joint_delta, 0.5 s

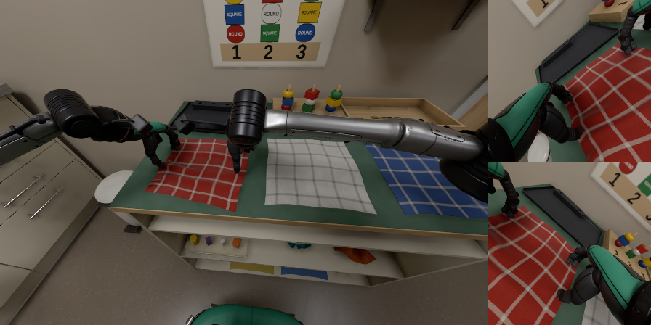R joints 102 21 -86 109 -130 84 -96, 517 66 31, 1 7 -100, 99 10 1, 58, tips 15 10 124, 24 83 125, 6 83 125, -9 40 65, -22 40 59. L joints 51 77 -32 125 64 -65 37, 520 269 31, 2 -6 -100, -99 14 -2, 58, tips 15 -10 124, 24 -83 125, 6 -84 125, -10 -40 66, -21 -39 59. Torso joints 140. Base. Head 6 31. Camera 205 9 354, 68 8 -73, 9 -100 -3

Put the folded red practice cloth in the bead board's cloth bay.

R492500487535482538563501t500499500i500500500m500500500r500500499l500500500 L486505496492520532452501t500500500i500500500m500500500r500500500l500500500 B500500500
